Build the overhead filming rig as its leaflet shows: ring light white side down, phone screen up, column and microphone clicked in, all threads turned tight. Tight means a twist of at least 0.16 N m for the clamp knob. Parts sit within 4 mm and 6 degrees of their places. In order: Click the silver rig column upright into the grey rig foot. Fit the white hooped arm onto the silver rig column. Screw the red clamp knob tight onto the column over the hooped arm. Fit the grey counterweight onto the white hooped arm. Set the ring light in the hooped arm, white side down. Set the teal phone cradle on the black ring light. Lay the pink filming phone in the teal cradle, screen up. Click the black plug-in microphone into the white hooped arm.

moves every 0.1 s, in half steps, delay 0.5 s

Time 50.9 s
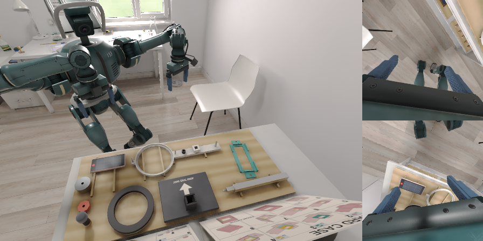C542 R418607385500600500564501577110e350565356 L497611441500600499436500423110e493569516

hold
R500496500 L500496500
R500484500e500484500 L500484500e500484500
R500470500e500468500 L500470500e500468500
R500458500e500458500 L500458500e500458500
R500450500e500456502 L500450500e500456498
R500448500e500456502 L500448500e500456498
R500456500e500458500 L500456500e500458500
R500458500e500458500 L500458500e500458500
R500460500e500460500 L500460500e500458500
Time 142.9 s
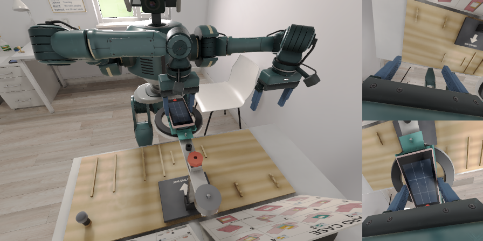C542 R499587356499600500403500475067e424534352 L574584362500600499403500477095e605553427

R500500502500500500519
hold
hold
hold
hold
hold
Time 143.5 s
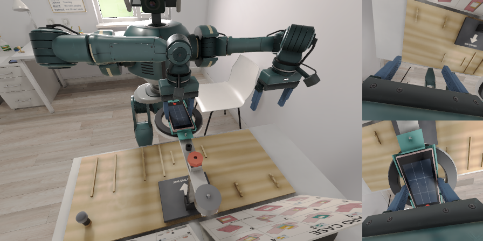C542 R499589356499600500403500475070e424535352 L574584362500600499403500477095e605553427

R495484497
R490456492
R471450475
R441472451
R420494437
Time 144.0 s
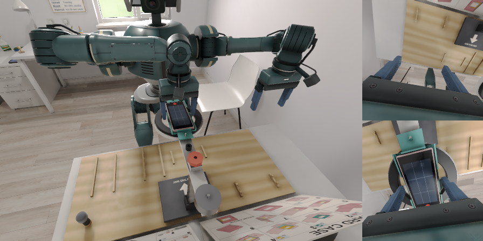C542 R499589356499600500403500475086e424535352 L574584362500600499403500477095e605553427

R413502434
R415508433498500502500
R417516433
R418528435
R420540437
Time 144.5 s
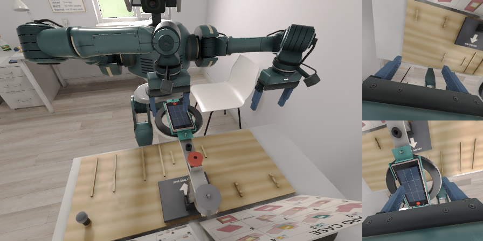C542 R488581347500600500403500475086e413534353 L574584362500600499403500477095e605553427

R427552440
R431560443
R434566447500502500500e463530508
R434570448
R437570450
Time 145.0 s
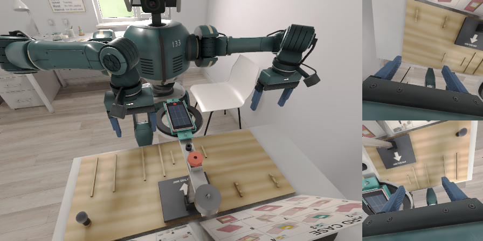C542 R466587329499600500403499475086e396541354 L574584362500600499403500477095e605553427

R437570450
R436570448
R436570448
R436570448
R437568450
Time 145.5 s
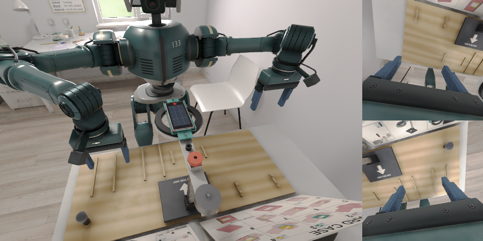C542 R448605314500600501403500476086e386551356 L574584362500600499403500477095e605553427

R444560457
R455548465
R474530476
R490512490
hold
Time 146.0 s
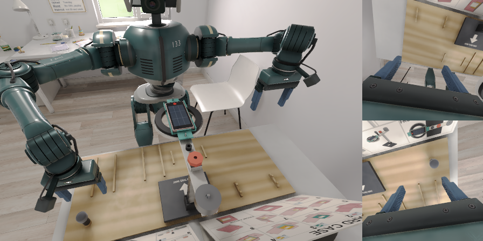C542 R431624300500600501403500476086e383560356 L574584362500600499403500477095e605553427

hold
hold
hold
R500526502498500500464
R503552504
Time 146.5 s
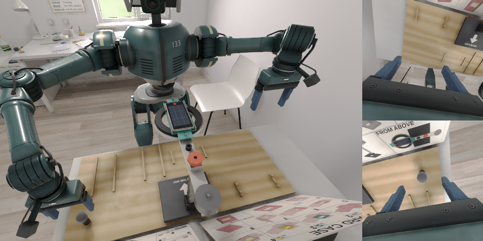C542 R425631294500600501403501476086e383564356 L574584362500600499403500477095e605553427

R501564504
R500558502
R500548502
R500536502
R500518500
hold
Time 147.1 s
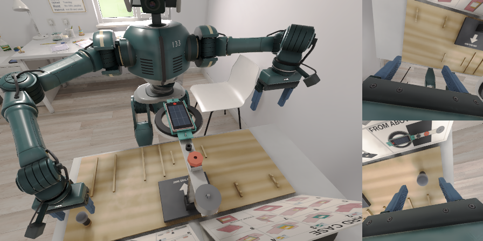C542 R425640295500600500403500476065e384568355 L574584362500600499403500477095e605553427

hold
hold
R500500500500500500460
R500500500500500500460
R500500500500500500460
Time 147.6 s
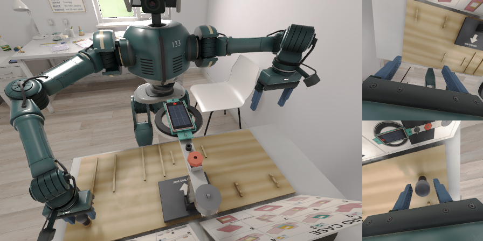C542 R425648295500600500403500476050e385571355 L574584362500600499403500477095e605553427

R500500500500500500461
hold
hold
R500484500e498486500
R502452500e492472503
R519428505e494466501
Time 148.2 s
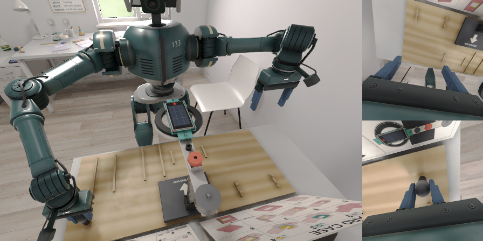C542 R425648295500600500403500476029e385571355 L574584362500600499403500477095e605553427

R543422515e504466497
R565424521e511466496
R575428524502500498500e523464490 L500502500
R579432525e530470487
R579432525e532468488
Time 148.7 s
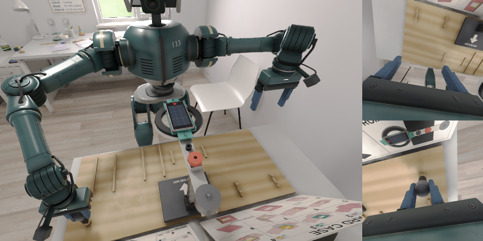C542 R427639295500600499403500476029e384566355 L574584362500600499403500477095e605553427

R579432525500500500500e536472488
R579430525e544468486
R579432525
R577432525
R577430525
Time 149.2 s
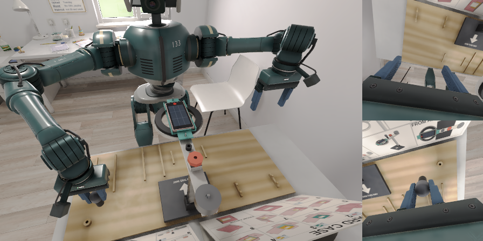C542 R448617303501600500403501476029e390557353 L574584362500600499403500477095e605553427

R577432525
R579432525
R579432525
R580434527
R582438530
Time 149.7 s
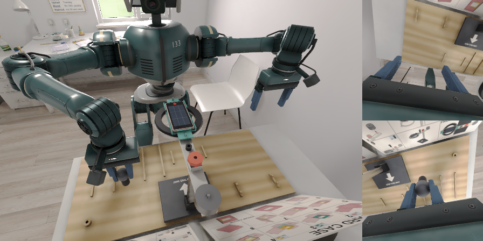C542 R467600309500600500403500476029e403549350 L574584362500600499403500477095e605553427

R585444532
R587450532
R580460529
R563472524
R539484516500500500500
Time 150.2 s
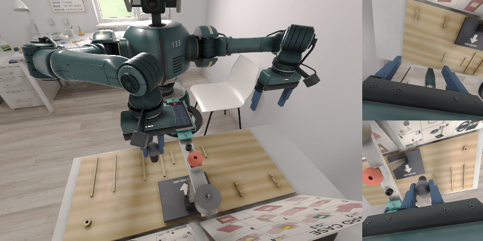C542 R489582317500600500403500476029e422540350 L574584362500600499403500477095e605553427

R516494507
hold
R500500500
hold
R500508500
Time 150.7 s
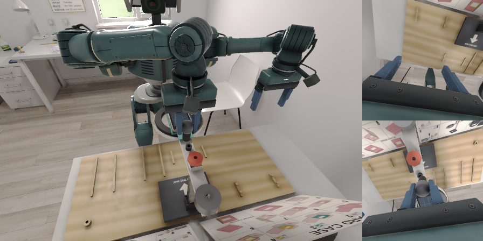C542 R507573325500600500403500476029e440535354 L574584362500600499403500477095e605553427

R500522500
R500530500
R498530500
R498526500
R500522500
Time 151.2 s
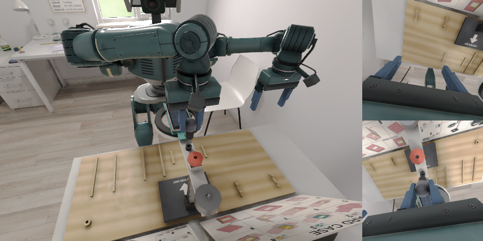C542 R507573325500600500403500476029e440536354 L574584362500600499403500477095e605553427

R500514500
hold
R500500500
hold
hold
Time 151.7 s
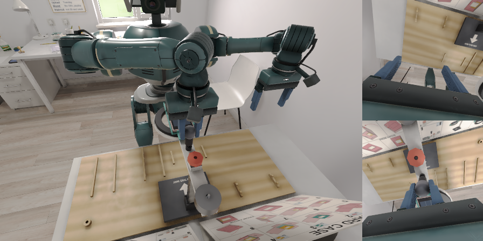C542 R507581325500600500403500476029e438539353 L574584362500600499403500477095e605553427

R500508500
R500514500
R500518500
R500524500
R500530500
R500536500
R500536500
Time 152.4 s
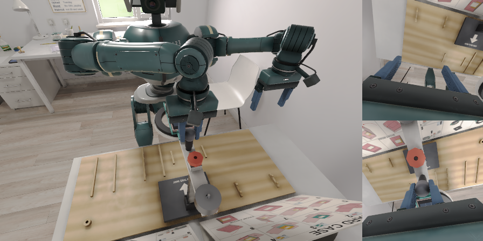C542 R507582325500600500403500476029e438539352 L574584362500600499403500477095e605553427

hold
hold
R500516500
R500498500
R500494502
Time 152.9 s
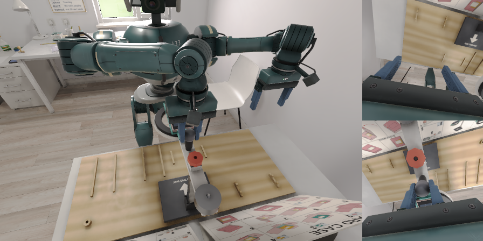C542 R507583325501600498403500476029e437540352 L574584362500600499403500477095e605553427

hold
R500492502
hold
R498492502500500500521
hold
hold
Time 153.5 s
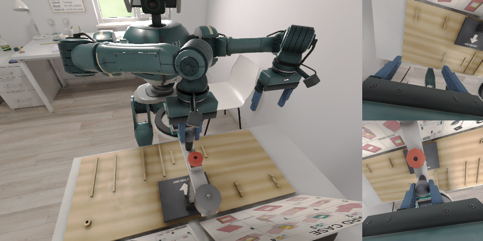C542 R507582325500600500403500476029e438540352 L574584362500600499403500477095e605553427

hold
hold
R500480500
R496454499
R475440494
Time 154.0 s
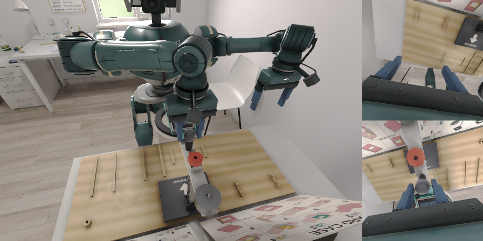C542 R507581325500600500403500476050e438539352 L574584362500600499403500477095e605553427

R446444491
R423462487e435476499
R412482487
R409494487
R409498487
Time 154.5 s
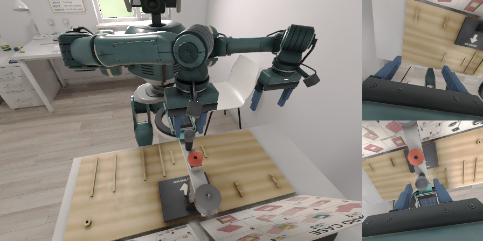C542 R503572324500600500403500476050e437536354 L574584362500600499403500477095e605553427

R410500487500500502500
R412500487
R429500488
R448500493
R471500497
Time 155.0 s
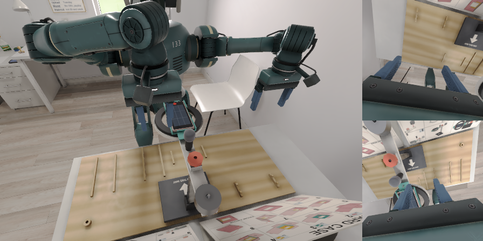C542 R482568321500600500403500476050e416533353 L574584362500600499403500477095e605553427

R489500498
hold
hold
hold
hold
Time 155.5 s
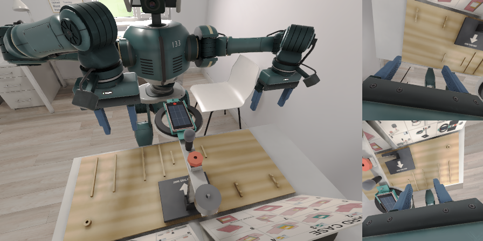C542 R465568318500600500403500476050e403535355 L574584362500600499403500477095e605553427

hold
hold
hold
hold
hold
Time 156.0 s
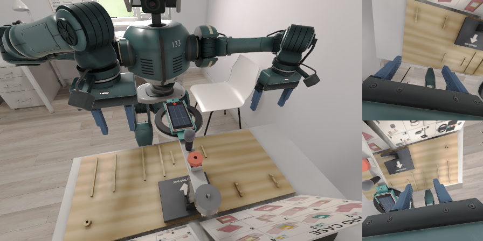C542 R465568318500600500403500476050e403535355 L574584362500600499403500477095e605553427

hold
hold
hold
hold
hold
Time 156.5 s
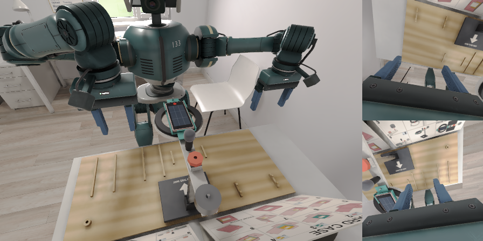C542 R465568318500600500403500476050e403535355 L574584362500600499403500477095e605553427

done
